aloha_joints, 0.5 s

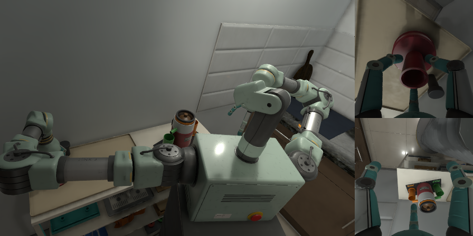R joints 111 40 -76 127 -106 127 136, 339 -160 1147, 0 0 -100, 0 100 0, 142, tips 0 -82 147, 71 41 147, -71 41 147. L joints 80 101 -94 91 -115 90 48, 264 659 899, 0 0 -100, 10 99 0, 55, tips 0 36 146, 30 -18 147, -31 -18 147. Torso joints 377. Base. Camera -342 305 1672, 78 -18 -60, -10 -98 17
[1.394, 1.760, -1.648, 1.589, -2.006, 1.572, 0.831, 0.39, 0.000, 0.036, 0.146, 0.030, -0.018, 0.147, -0.031, -0.018, 0.147, 1.933, 0.707, -1.323, 2.208, -1.841, 2.216, 2.377, 1.00, 0.000, -0.082, 0.147, 0.071, 0.041, 0.147, -0.071, 0.041, 0.147, 0.377, 0.000, 0.000, 0.000]

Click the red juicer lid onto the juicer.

[1.381, 1.746, -1.695, 1.576, -1.972, 1.494, 0.859, 0.27, 0.000, 0.028, 0.146, 0.024, -0.014, 0.146, -0.023, -0.014, 0.147, 1.933, 0.707, -1.323, 2.208, -1.842, 2.216, 2.377, 1.00, 0.000, -0.082, 0.147, 0.071, 0.041, 0.147, -0.071, 0.041, 0.147, 0.377, 0.000, 0.000, 0.000]
